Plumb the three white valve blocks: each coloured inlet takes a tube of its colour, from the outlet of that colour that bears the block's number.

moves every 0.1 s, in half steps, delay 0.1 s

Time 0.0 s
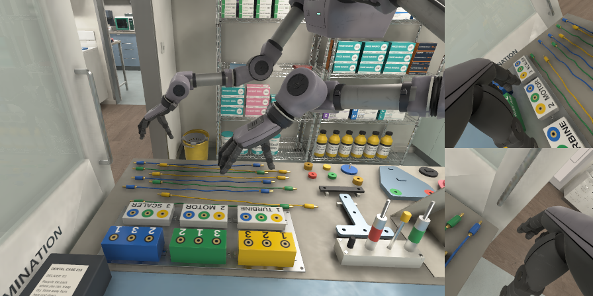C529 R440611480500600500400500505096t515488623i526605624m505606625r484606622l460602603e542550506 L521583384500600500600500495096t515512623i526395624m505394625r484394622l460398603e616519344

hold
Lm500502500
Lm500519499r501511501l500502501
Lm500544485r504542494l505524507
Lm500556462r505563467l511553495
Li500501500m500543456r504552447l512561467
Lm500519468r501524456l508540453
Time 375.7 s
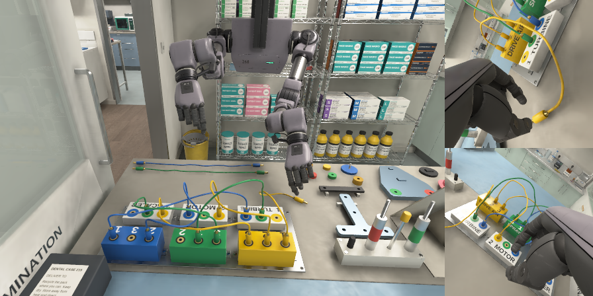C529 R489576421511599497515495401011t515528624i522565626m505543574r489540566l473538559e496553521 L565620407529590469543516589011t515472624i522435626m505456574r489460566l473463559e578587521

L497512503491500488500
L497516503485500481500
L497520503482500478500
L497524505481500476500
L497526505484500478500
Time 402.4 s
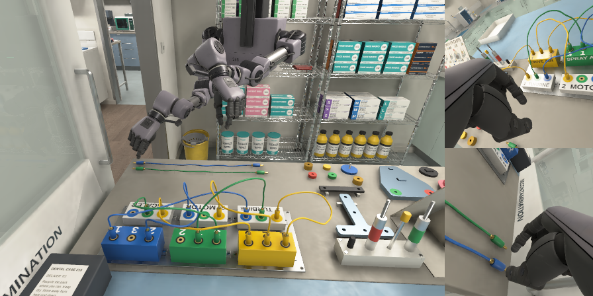C529 R428620460457590495475483405011t515528624i522565626m505543574r489540566l473538559e485586559 L508576432495599490437505578011t515472624i522436626m505456574r489460566l473462559e535558521

R504514501501500520500
R506520500502500529500
R506522500502500531500
R504524501502500531500
R502526501501500525500
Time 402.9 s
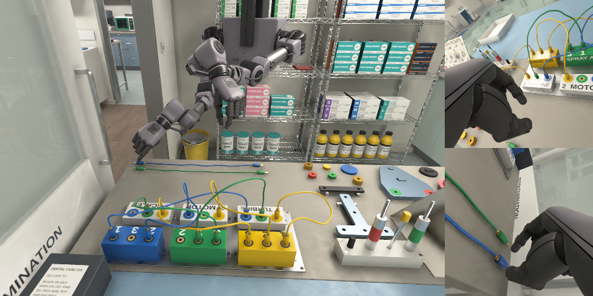C529 R428624461439580496479480404011t515528624i522565626m505543574r489540566l473538559e488589561 L508576432495599490437505578011t515472624i522436626m505456574r489460566l473462559e535558521

R502530499501500520500
R502524499500500515500
R502514499
R502508499
hold
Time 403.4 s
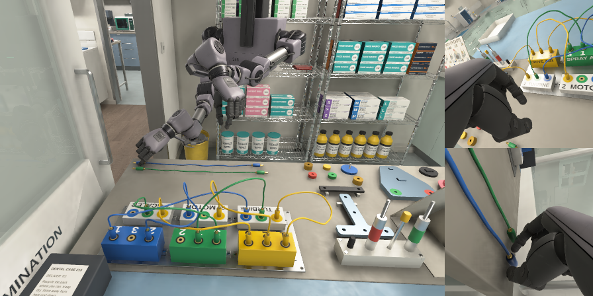C529 R429628460429571496482477404011t513528624i522565626m505543574r489540566l473538559e488590562 L508576432495599490437505578011t515472624i522436626m505456574r489460566l473462559e535558521

hold
R499506502t503500500
Rt503502500i500497500
Rt503505500i500494500
R499504502t502505500
Rt502505500i499494499
R499504502500500500500t502505500i499494500
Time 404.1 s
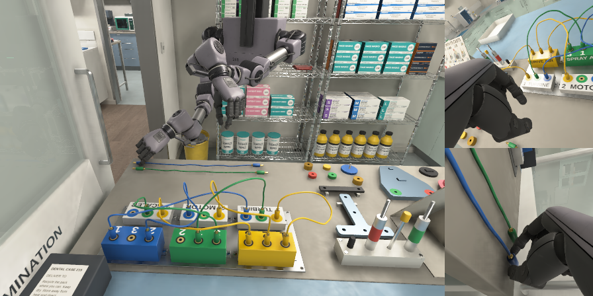C529 R429628460429571497482477404005t513531624i522559626m505543574r489540566l473538559e488590562 L508576432495599490437505578011t515472624i522436626m505456574r489460566l473462559e535558521

Rt502504500i499494500
Rt502501500i500499500
Rt502505498i499495497m500500499r500500499l500500499
Rt502507498i499493497m500500497r500500497l500500497
hold
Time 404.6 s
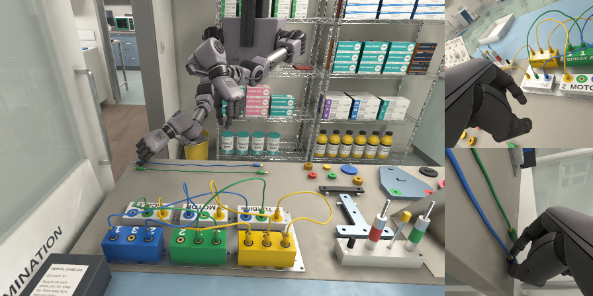C529 R429629460429570496482477404002t513533624i521556626m505543573r489540565l473538559e488591562 L508576432495599490437505578011t515472624i522436626m505456574r489460566l473462559e535558521

Rt502508498i499492497m500500497r500500497
Rm500500497r500500497l500500498
Rm500500497l500500498
R501500502501500498500t502510498i499491497m500500497r500500497l500500498
R501484502501500487500t503516495i499485494m500500497r500501498l500500498 L506500500500502500500
R502464501499500473500t504517495i499483493m500500497r500501497l500501498 L512500499500504500500
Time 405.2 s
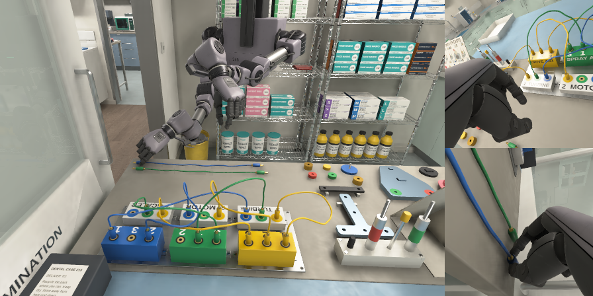C529 R429629460429571497482477404001t513534624i521556625m505543568r489540560l473538555e488591562 L508576432495599490437505578011t515472624i522436626m505456574r489460566l473462559e535558521

R506442498497500457500t504514495i499485493m500500497l500501498 L518500497500506500500
R510430497495500445500t505516495i499483493m500501498r500501498l500501498 L522500496500508500500
R518426499496498441500t505518494i499482492m500501498 L524500496500508500500
R530430504498496438500t505520493i499481491r500501499l500501499 L526500495500508500500
R553432511500492440500m500501499r500501499l500501499 L526500495500508500500
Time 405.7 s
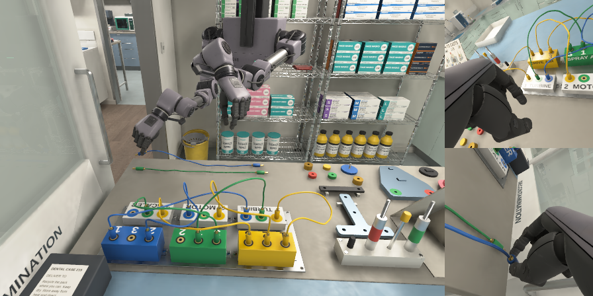C529 R432616461460592494475483405000t512535624i521555625m505544564r488542557l473539552e487587559 L512576431495599490442505581011t515472624i522436626m505456574r489460566l473462559e537563521

R575430515502490439500t505519493 L526502495500508500500
R595432522504486439500 L526500495500508500500
R604434524504484439500 L526500495500508500500
R604438525505482441500 L526500495500508500500
R600442525504484445500 L524500496500508500500
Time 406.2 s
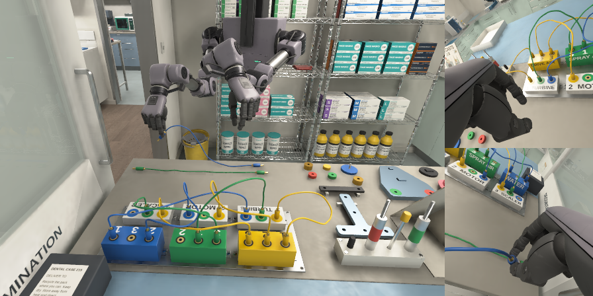C529 R453599465511599495480497402000t511535624i521555625m505545563r488543556l472540551e486583557 L519576430494599490448505585011t515472624i522436626m505456574r489460566l473462559e540568520

R574460519503488458500 L518500497500506500500
R549474512502492470500 L512500499500504500500
R522490506504496484500
R507496502502500493500t507516495i499484493
Rt506510497i499490496
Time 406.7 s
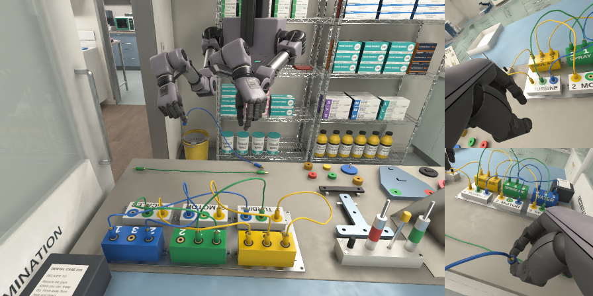C529 R471589470542591500490504401000t511535624i521555625m505545563r488543556l472540551e486582556 L523576429493599491452505588011t515472624i522436626m505456574r489460566l473462559e543571520

Rt506508498i499492497
R499500498 L500500500
hold
B498498499
B488493496
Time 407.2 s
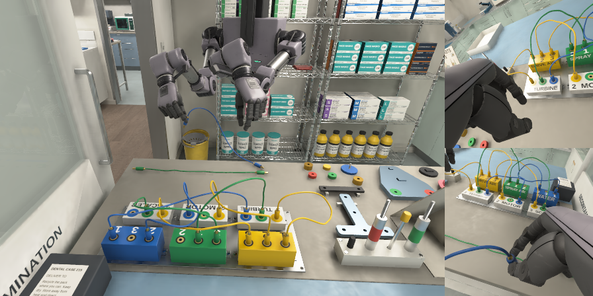C529 R471589470543590500490505401002t514534624i521556626m505545563r488543556l472540551e486582556 L523576429493599491452505587011t515472624i522436626m505456574r489460566l473462559e543571520

B475485492
B466479489
B466479489
R500500500 B476486492
Rt501510497
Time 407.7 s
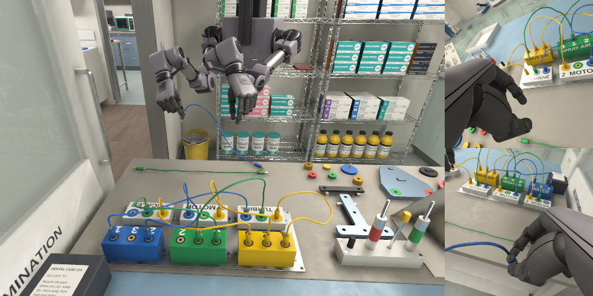C529 R465589486543590499487505401002t514534624i521556626m505545563r488543556l472540551e483582572 L516576445493599491454505589011t515472624i522436626m505456574r489460566l473462559e539571534

hold
hold
hold
hold
hold
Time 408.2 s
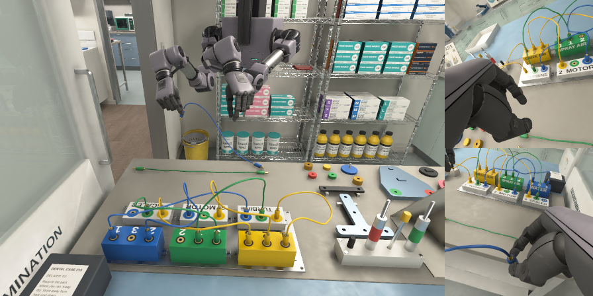C529 R465589489543590498487505401001t513534624i521556626m505545563r488543556l472540551e482582575 L515576447493599491455505589011t515472624i522436626m505456574r489460566l473462559e538571537

hold
L507514504498510494500
L517532508497520488500
L526554514495532483500
L533566516494540479500
